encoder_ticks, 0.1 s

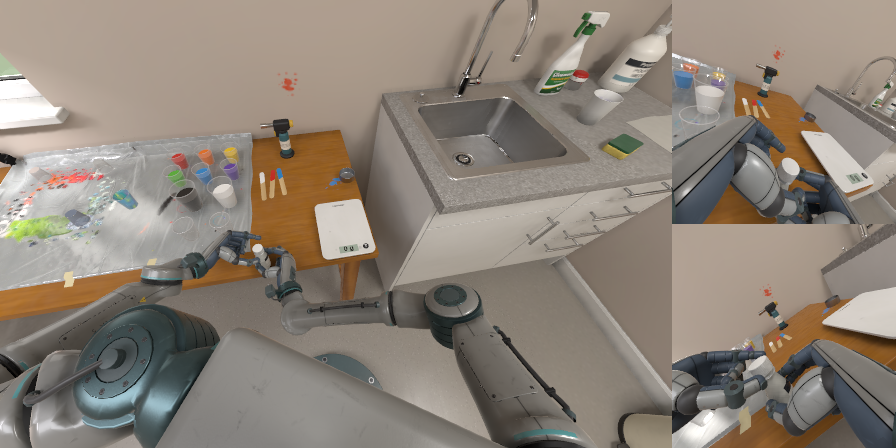R joints 58 -11 59 83 -49 70 -10, 333 343 809, 6 95 -30, 100 -6 1, 27, tips 18 25 122, 24 67 123, 8 68 122, -8 29 64, -17 31 56. L joints 94 135 45 124 163 24 127, 335 353 858, 42 -77 -48, -88 -48 1, 32, tips 15 -12 122, 15 -82 123, 6 -35 83, -9 -30 72, -18 -31 65. Torso joints 811. Camera 116 26 1456, 52 21 -83, 37 -93 0
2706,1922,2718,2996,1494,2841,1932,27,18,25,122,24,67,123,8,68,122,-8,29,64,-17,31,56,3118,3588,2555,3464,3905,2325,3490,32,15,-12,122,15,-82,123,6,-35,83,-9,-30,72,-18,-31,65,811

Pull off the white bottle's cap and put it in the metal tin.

2705,1922,2718,2997,1499,2840,1932,12,21,66,101,20,41,114,5,45,113,-9,28,63,-17,31,57,3059,3551,2646,3456,3799,2379,3558,40,15,-3,122,15,-91,122,6,-36,85,-8,-31,76,-17,-32,69,810
